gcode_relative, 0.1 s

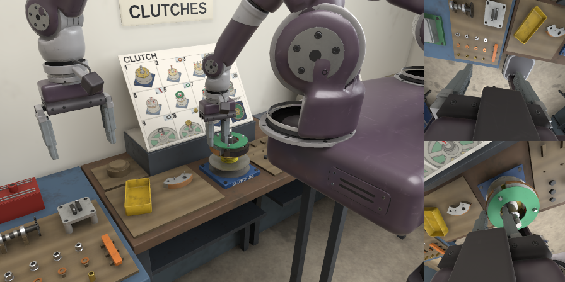R 480 42 120, 0 0 -100, -22 -97 0, 35. L 374 429 269, 0 0 -100, 0 -100 0, 94. Base. Camera -197 532 532, 74 -51 -44, -57 -82 -1

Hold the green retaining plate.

G4 P0
